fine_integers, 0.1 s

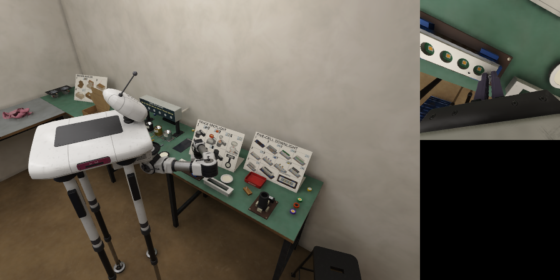R 583 106 61, 0 0 -100, 92 -39 0, 8. Base. Camera 99 -1138 1247, 34 75 -57, 91 -42 0
58329,10610,6143,26130,17368,-45,783,0,0,0

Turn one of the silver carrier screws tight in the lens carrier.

58307,10636,6129,29338,11147,-57,0,-2,18,0
